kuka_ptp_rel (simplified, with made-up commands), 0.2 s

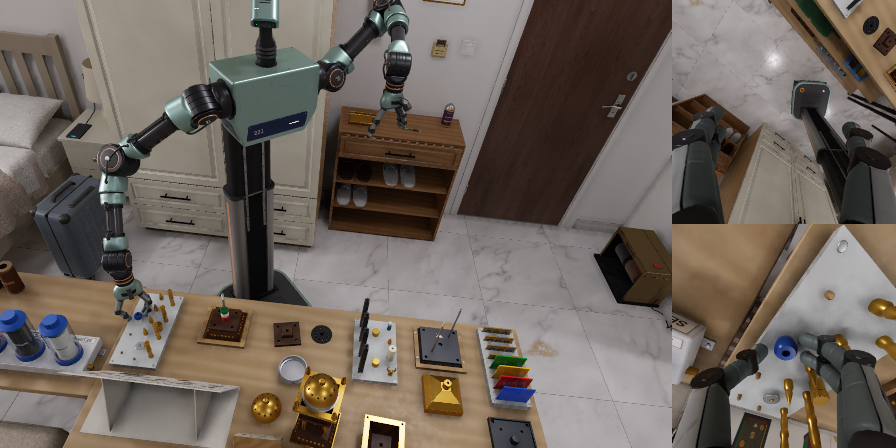R joints -37 51 68 77 -32 -120, 187 -602 40, 19 -1 -98, 4 100 0, 35, tips 0 -27 146, 12 25 147, -12 25 147. L joints 14 125 137 -55 75 -52, 313 326 581, 0 0 -100, 0 -100 0, 126, tips 0 75 145, 12 -74 147, -12 -74 147. Torso joints 942. Base. Camera 1280 -697 1377, -56 49 -67, 59 80 9

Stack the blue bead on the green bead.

R: PTP_REL {A1 -0.02, A2 -0.09, A3 0.07, A4 -0.18, A5 0.03, A6 0.12}
R: GRIP(35.0)
